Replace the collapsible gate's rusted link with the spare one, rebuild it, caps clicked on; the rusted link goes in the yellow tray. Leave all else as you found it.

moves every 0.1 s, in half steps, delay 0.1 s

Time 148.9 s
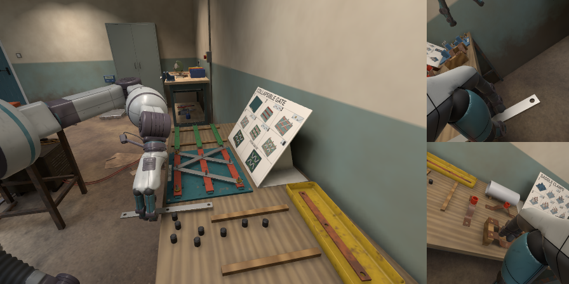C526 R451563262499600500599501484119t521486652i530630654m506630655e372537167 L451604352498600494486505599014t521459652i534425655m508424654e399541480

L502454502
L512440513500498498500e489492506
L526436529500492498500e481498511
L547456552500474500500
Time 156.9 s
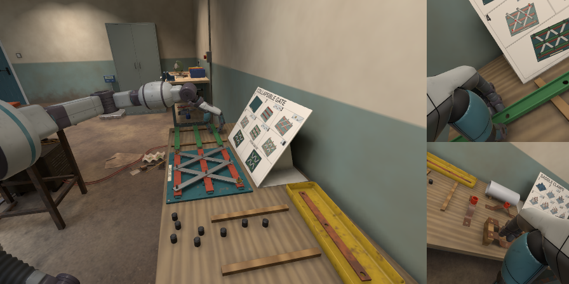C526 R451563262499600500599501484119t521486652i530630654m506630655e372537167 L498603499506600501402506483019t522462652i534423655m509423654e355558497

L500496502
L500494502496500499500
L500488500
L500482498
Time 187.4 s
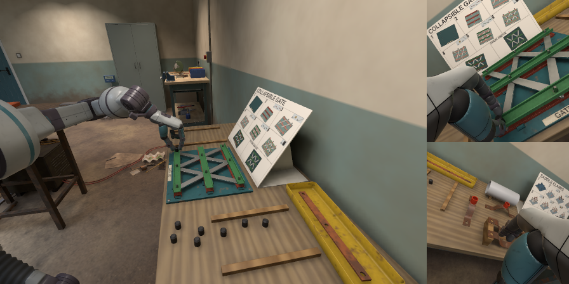C526 R451563262500600500599500484119t521486652i530630654m506630655e372537167 L456595433508600501402508483000t521455652i526426655m508445579e336567497

L502506500
L500498500
L500498500
hold
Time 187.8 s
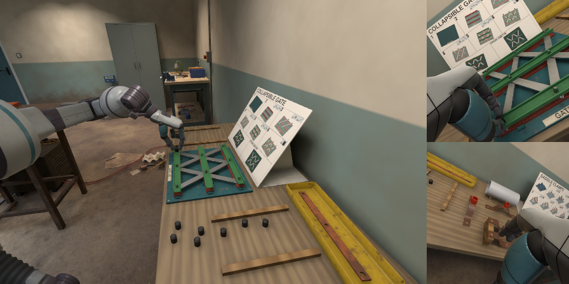C526 R451563262499600500599501484119t521486652i530630654m506630655e372537167 L456594433507600501402507483000t521455652i526427655m508445579e336567497

hold
hold
L500502500t502486496i501515495
Lt501495499i500505499
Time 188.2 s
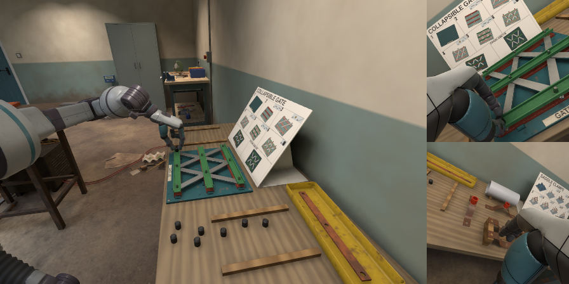C526 R451563262499600500599500484119t521486652i530630654m506630655e372537167 L456594433507600501402507483000t520455652i526427655m508445579e336567497

Lt500501500i500499500
hold
L500504500t500501500
L500502500i500500499
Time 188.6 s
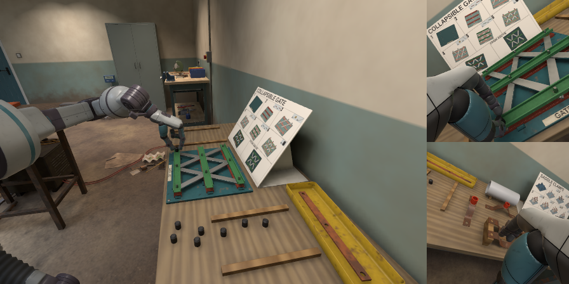C526 R451563262499600500599501484119t521486652i530630654m506630655e372537167 L456595433507600501402507483002t520457653i525425655m508445579e336567497

L500496502t501503500i500497500
L500492502t501507500i499494500m500501504
Lt501508500i498494500m500502508
L500500500t500505500i498497500m500501510
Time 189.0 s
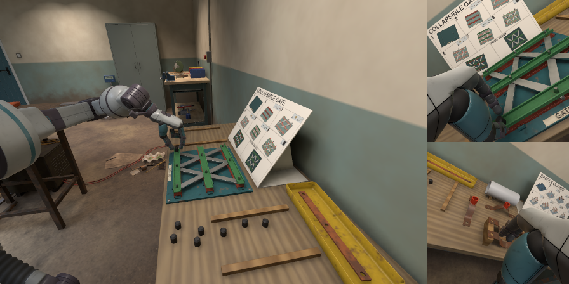C526 R451563262499600500599501484119t521486652i530630654m506630655e372537167 L456594433507600501402507483010t521463653i525419655m508446583e337567497

Li499500500m500500508
Lm500499506
Lm500500503
Lm500500502
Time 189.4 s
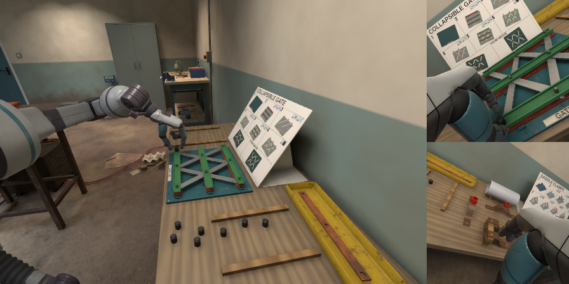C526 R451563262499600500599501484119t521486652i530630654m506630655e372537167 L456594433507600501402507483012t521465653i524419655m509446592e337567497

Li500502500m500500502
L500500502t501496500i500505500
Li500505500
Li500505500
L500502500t500497500i501505500
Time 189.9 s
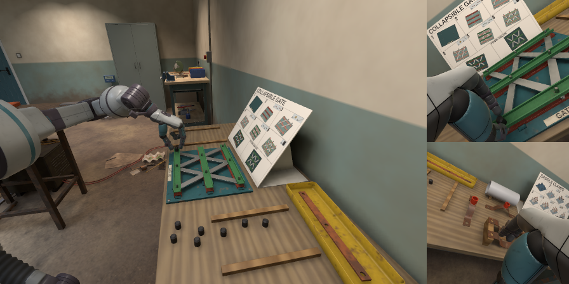C526 R451563262499600500599501484119t521486652i530630654m506630655e372537167 L456594434507600501402507483006t522461653i524424655m509446593e336568497

Li501505500
Lt500497501i500501500
Lt500497501
Lt500498500i500505499m500500499
